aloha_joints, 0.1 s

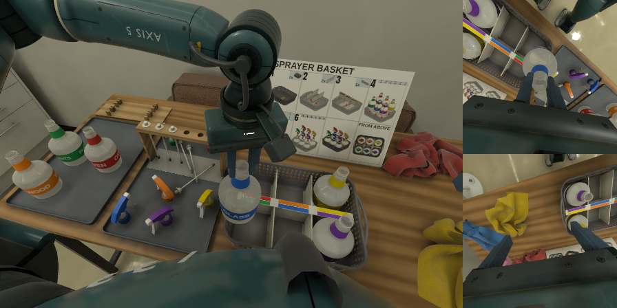R joints -18 124 23 120 -61 76 -142, 363 -314 1120, 0 0 -100, 0 100 0, 110. L joints 108 29 -98 120 -76 83 -65, 344 65 1070, 0 1 -100, -44 90 1, 25. Torso joints 451. Base. Head 15 48. Camera 106 20 1377, 65 17 -74, 26 -97 0
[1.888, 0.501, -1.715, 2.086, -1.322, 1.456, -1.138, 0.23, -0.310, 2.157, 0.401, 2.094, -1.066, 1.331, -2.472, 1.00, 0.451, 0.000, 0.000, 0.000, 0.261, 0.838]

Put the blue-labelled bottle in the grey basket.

[1.865, 0.298, -1.700, 1.942, -1.323, 1.434, -1.124, 0.18, -0.311, 2.156, 0.400, 2.095, -1.067, 1.329, -2.472, 1.00, 0.451, 0.000, 0.000, 0.000, 0.261, 0.838]
